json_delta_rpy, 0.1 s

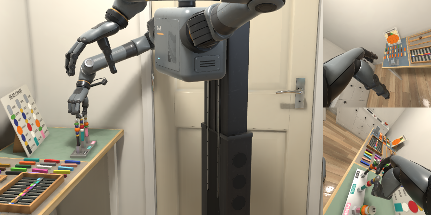R 365 -445 153, 3 5 -100, 70 71 6, 10, tips 17 28 107, 26 65 109, 6 44 75, -13 40 66. L 463 274 471, 6 -1 -100, -100 0 -6, 96, tips 17 13 122, 29 -106 123, 6 -107 125, -18 -107 121. Base. Camera 723 1416 639, -36 -90 -23, -93 38 -2

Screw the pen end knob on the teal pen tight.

{"right": {"position": {"x": -0.6, "y": 1.3, "z": -0.3}, "rotation": {"roll": 0.1, "pitch": -0.3, "yaw": 11.9}, "grip": 0.11}}
